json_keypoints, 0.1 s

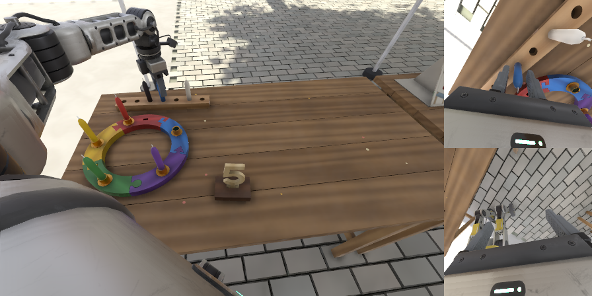R 306 -352 287, 0 0 -100, 0 -100 0, 110. L 495 531 70, 0 0 -100, -40 -92 0, 37. Base. Head 31 50. Camera 106 40 457, 55 33 -77, 52 -85 0
{"right": {"points": [306.3, -351.6, 406.5, 306.4, -286.6, 286.5, 306.3, -416.6, 286.5]}, "left": {"points": [495.0, 531.0, 190.0, 483.7, 505.0, 70.1, 506.3, 556.8, 70.0]}, "base": [0.0, 0.0, 0.000], "head": [0.547, 0.878]}

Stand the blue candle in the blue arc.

{"right": {"points": [306.3, -351.3, 406.7, 306.4, -286.3, 286.7, 306.3, -416.3, 286.6]}, "left": {"points": [494.9, 531.2, 187.2, 483.8, 505.1, 67.2, 506.4, 556.9, 67.2]}, "base": [-0.1, 0.0, 0.000]}
